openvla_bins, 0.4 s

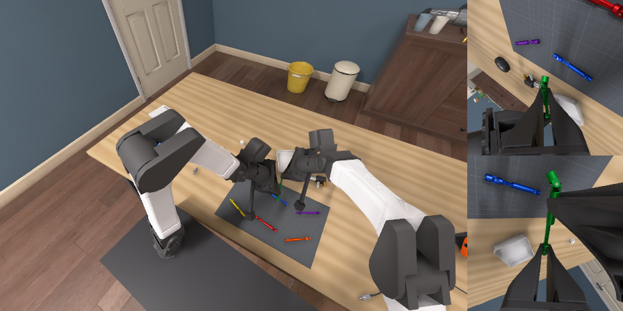R 177 75 751, -33 8 94, -85 -45 -26, 8. L 149 127 723, 70 28 66, -71 17 68, 8. Camera 741, 0 -63 -78

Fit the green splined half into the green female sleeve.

126 130 127 124 128 128 11 128 128 128 128 128 128 9
